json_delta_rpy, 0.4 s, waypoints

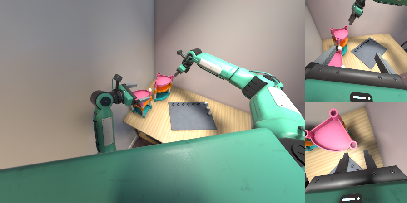R 740 -304 1093, 29 26 -92, 70 -72 2, 42. L 492 -2 1215, 46 -77 -44, -86 -51 0, 110. Base. Camera 126 -13 1651, 55 -8 -83, -15 -99 0

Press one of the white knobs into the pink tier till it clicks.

{"right": {"position": {"x": -55.9, "y": -105.5, "z": -47.0}, "rotation": {"roll": 0.7, "pitch": -0.9, "yaw": -25.6}}, "left": {"position": {"x": 0.1, "y": 0.2, "z": -0.1}, "rotation": {"roll": 0.0, "pitch": 0.1, "yaw": 0.0}}, "base": {"forward": 0.3, "left": 0.1, "turn_left": 0.0}}
